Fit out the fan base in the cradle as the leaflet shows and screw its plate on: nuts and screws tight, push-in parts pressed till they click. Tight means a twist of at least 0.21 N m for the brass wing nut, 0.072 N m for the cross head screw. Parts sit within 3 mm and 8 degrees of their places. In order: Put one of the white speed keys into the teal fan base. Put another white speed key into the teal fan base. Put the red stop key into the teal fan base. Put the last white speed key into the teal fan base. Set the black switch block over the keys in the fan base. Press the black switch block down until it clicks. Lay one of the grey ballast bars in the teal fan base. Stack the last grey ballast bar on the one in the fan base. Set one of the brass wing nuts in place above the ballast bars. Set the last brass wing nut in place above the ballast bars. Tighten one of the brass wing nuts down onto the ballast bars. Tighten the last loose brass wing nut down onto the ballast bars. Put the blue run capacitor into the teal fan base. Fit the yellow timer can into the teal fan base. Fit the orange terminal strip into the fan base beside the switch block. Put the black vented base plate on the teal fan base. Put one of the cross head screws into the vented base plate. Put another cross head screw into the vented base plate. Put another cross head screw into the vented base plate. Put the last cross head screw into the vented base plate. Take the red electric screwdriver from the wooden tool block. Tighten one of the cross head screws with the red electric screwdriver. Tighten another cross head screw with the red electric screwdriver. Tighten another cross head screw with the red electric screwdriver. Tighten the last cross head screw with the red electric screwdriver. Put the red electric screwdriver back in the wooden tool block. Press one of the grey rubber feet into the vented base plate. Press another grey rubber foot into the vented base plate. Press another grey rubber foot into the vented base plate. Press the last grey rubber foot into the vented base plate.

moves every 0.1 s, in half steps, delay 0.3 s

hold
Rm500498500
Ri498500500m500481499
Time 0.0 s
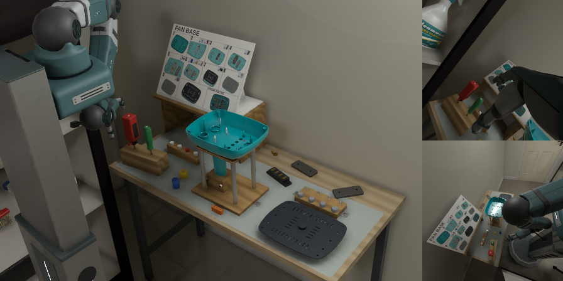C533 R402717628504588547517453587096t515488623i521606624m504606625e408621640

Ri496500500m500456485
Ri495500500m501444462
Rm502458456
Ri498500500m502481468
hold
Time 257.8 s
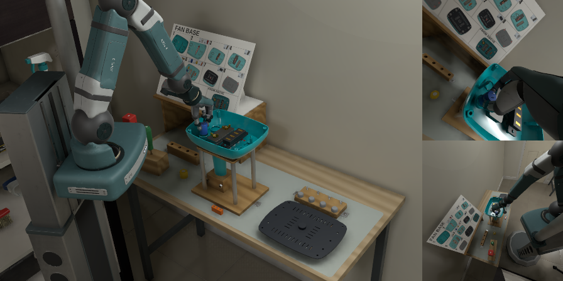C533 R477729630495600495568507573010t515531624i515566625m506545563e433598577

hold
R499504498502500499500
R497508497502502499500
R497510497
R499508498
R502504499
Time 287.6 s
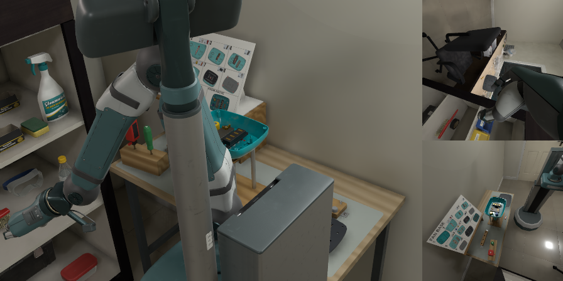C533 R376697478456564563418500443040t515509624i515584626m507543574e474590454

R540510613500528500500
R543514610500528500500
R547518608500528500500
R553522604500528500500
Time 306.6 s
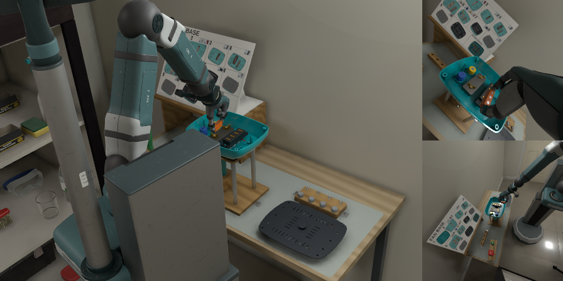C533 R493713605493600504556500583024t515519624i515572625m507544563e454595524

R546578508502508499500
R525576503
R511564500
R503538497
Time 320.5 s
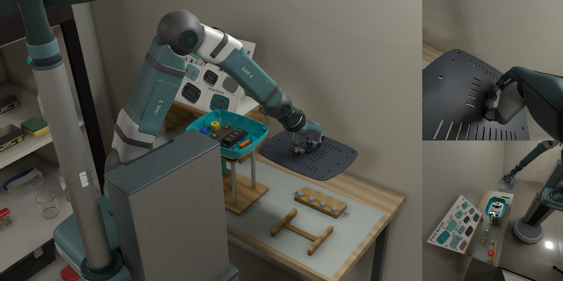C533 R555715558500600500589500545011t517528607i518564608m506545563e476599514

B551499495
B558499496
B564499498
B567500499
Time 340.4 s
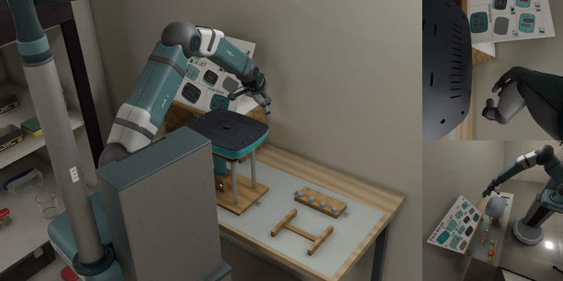C533 R537722632541590487507511599009t517529607i518564608m507543574e473619552

R584558450501514497500
R574570452501514497500
R563580454500512500500
R547592462500510500500
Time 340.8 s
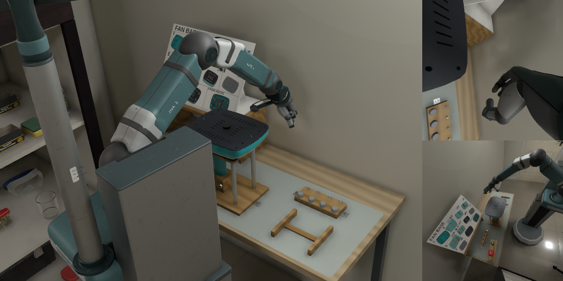C533 R557731621539590482519511598009t517529607i518564608m507543574e483626550

R532600472501506497500
R515608483
R503610492
R494612500500500500500
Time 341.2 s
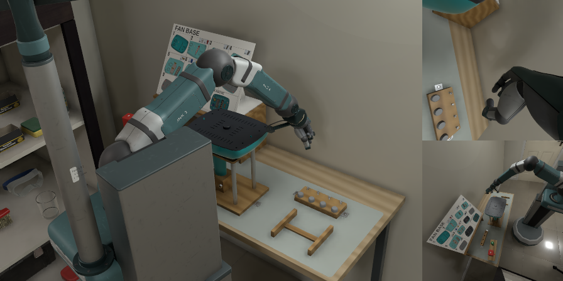C533 R569749613537590479527511596009t517529607i518564608m507543574e493638550

R488610507500498500500
R485598510
R485580510500498500500
R490546506500498500500
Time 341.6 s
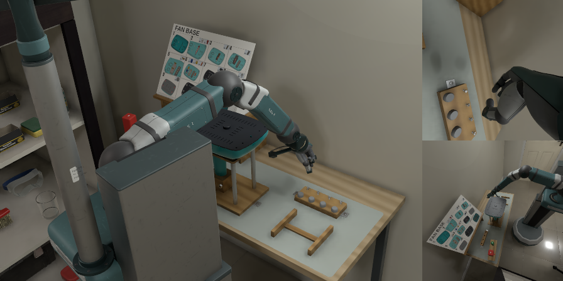C533 R569773611537590479528511595009t517529607i518564608m507543574e498655553

R495516504
hold
hold
R498500501
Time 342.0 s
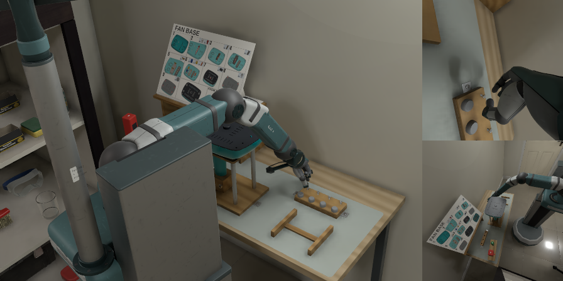C533 R567787613538590479526511596009t517529607i518564608m507543574e498670555

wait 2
R502508499
R503518497502500499500
R503522497
R499520498
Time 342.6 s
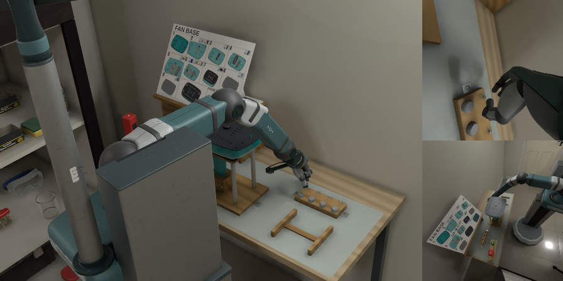C533 R567787613538590479526511596009t517529607i518564608m507543574e498670556

R500512500500500500500
R500508500
hold
hold
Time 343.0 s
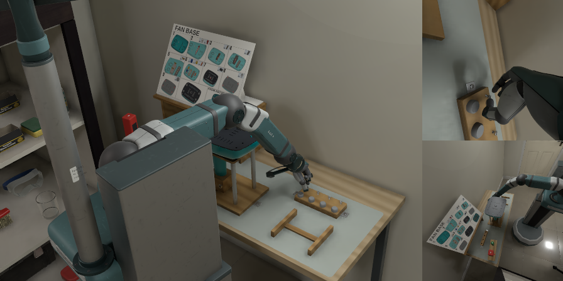C533 R567791613538590480527510596009t517529607i518564608m507543574e499674555

hold
R500500500
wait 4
Rt501506500i501495500
hold
R500502500t500505499i500495500
Ri501495500
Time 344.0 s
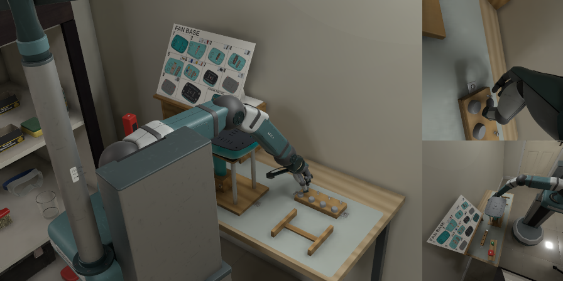C533 R567792613538590480527510596009t517529607i518564608m507543574e499675555

Ri501495500
Rt500498500i501495500
Rt500496500i500495499
Rt500500499i500498498
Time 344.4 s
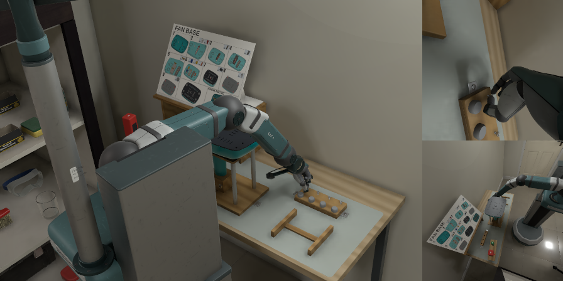C533 R567792613538590480527510596000t518535606i519557608m507543574e499675555

Rt500504498i500497497m500500498
Rt501508497i501496497m500500497
Rt501506497
Rt501506497i501494497m500500497
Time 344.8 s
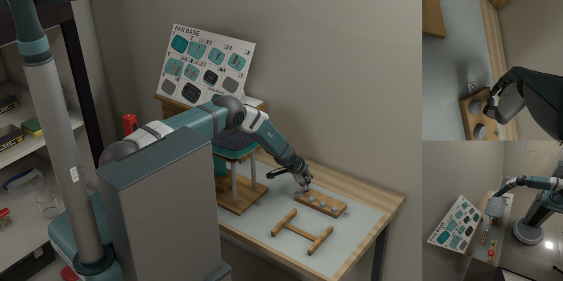C533 R567792613538590480527510596000t517533606i519553607m507544574e499675555

Rm500500497
Rm500500497
Rt501506497m500500497
hold
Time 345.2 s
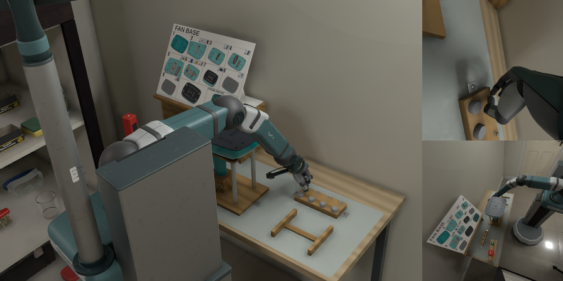C533 R567792613538590480527510596000t518535606i519554608m507544570e499675555

R502498499m500500497
R502494499
R500490500m500500497
R500486500
R499484498
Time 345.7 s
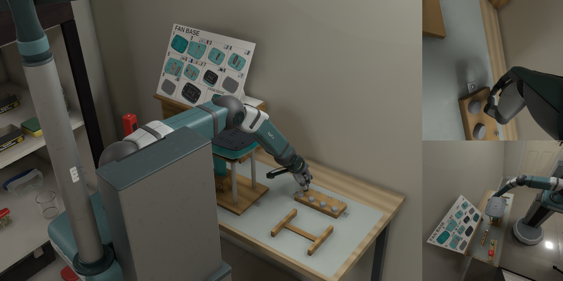C533 R567792613538590479527511596000t518535606i519554608m507544566e499675555

R499480498m500501499
R500476500
R507464502
R517446504500502500500
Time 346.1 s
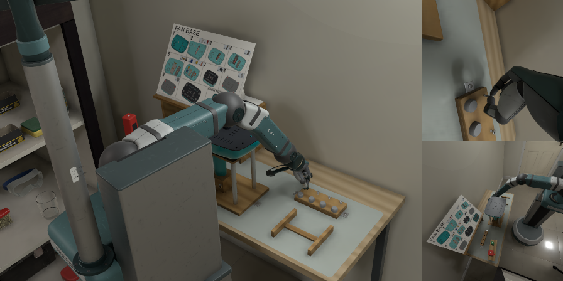C533 R567789612538590480527510596000t518535606i519554608m507544564e499672555

R523424504
R526406507
R523396510
R518396512
